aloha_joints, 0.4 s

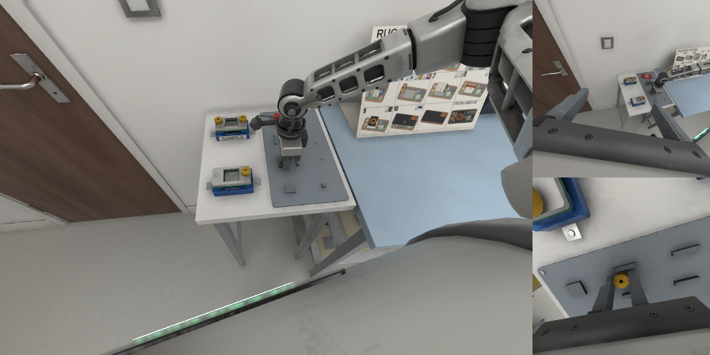R joints 97 36 -126 100 -90 58 -13, 431 -182 880, 0 0 -100, 97 -25 0, 24. L joints 39 110 32 118 -45 82 12, 259 258 1410, 71 -40 -58, -55 -83 -10, 110. Torso joints 469. Base. Head -17 56. Camera 108 -21 1330, 53 -17 -83, -30 -95 0
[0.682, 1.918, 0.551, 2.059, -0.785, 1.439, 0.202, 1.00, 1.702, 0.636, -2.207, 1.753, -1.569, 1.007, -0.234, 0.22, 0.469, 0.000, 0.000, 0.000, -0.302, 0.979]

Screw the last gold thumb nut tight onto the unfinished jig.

[0.682, 1.917, 0.552, 2.059, -0.785, 1.439, 0.202, 1.00, 1.729, 0.649, -2.196, 1.773, -1.551, 1.032, -0.238, 0.00, 0.469, 0.000, 0.000, 0.000, -0.301, 0.978]
